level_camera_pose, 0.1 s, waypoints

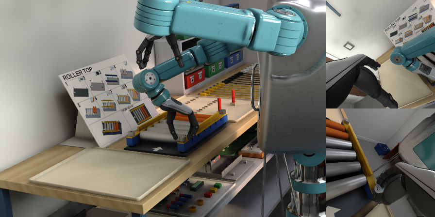R 22 553 1698, 0 100 0, 100 0 2, 29, tips 15 25 124, 21 69 125, 4 68 125. L -25 287 1566, 0 100 0, 94 0 -33, 96, tips 15 12 123, 21 -106 124, 4 -106 125. Base. Camera 623, -2 26 97, 100 8 0
R505638674500600500600500502029t500500500i500500500m500500500 L494572641500600500594500467096t500500500i500500500m500500500 B500500500

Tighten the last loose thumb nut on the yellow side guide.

R506638674500600500600500498019t500505500i500495500m500495500
